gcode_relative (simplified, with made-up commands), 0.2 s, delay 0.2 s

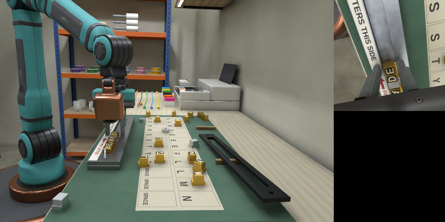R 502 -227 47, 0 0 -100, 97 26 0, 32. Camera 777 -855 263, -19 96 -22, 98 20 3

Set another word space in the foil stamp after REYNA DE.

G91 G1 X2.6 Y-15.6 Z19.9 A0.0 B0.0 C3.8 S32.1
